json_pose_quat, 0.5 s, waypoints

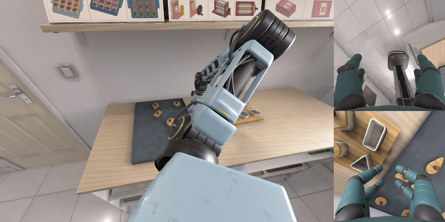R 84 -645 102, 0 -1 -100, 46 89 -1, 25, tips 19 -21 131, 19 21 131, -19 20 131, -19 -20 131. L 545 190 312, 0 0 -100, 0 -100 0, 112, tips 19 66 131, 19 -66 131, -19 -66 131, -19 66 131. Base. Head -70 42. Camera 80 -80 578, 25 -70 -67, -94 -34 0
{"right": {"position": [0.084, -0.645, 0.102], "rotation": [0.001, -0.238, -0.971, 0.004], "gripper": 0.025, "thumb": [0.019, -0.021, 0.131], "index": [0.019, 0.021, 0.131], "middle": [-0.019, 0.020, 0.131], "ring": [-0.019, -0.020, 0.131]}, "left": {"position": [0.545, 0.190, 0.312], "rotation": [0.001, -1.000, 0.000, 0.001], "gripper": 0.112, "thumb": [0.019, 0.066, 0.131], "index": [0.019, -0.066, 0.131], "middle": [-0.019, -0.066, 0.131], "ring": [-0.019, 0.066, 0.131]}, "base": [0.000, 0.000, 0.000], "head": [-1.226, 0.733]}

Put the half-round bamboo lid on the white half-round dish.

{"right": {"position": [0.237, -0.594, 0.073], "rotation": [0.001, -0.384, -0.923, 0.001]}, "head": [-1.225, 0.733]}
